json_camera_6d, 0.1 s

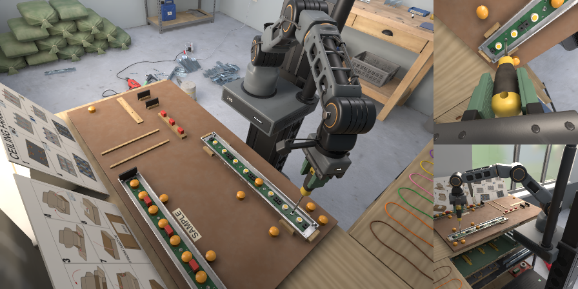R 234 78 615, -9 70 70, -20 -71 68, 31. Base. Camera 680, 9 -70 -71
{"arm": {"position": [0.234, 0.078, 0.615], "rotation": [-0.976, 0.079, -0.201, -0.197, -0.705, 0.681], "gripper": 0.031}, "base": [0.000, 0.000, 0.000]}

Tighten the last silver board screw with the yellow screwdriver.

{"arm": {"position": [0.235, 0.078, 0.614], "rotation": [-0.759, 0.413, -0.504, -0.646, -0.579, 0.498], "gripper": 0.021}, "base": [0.000, 0.000, 0.000]}
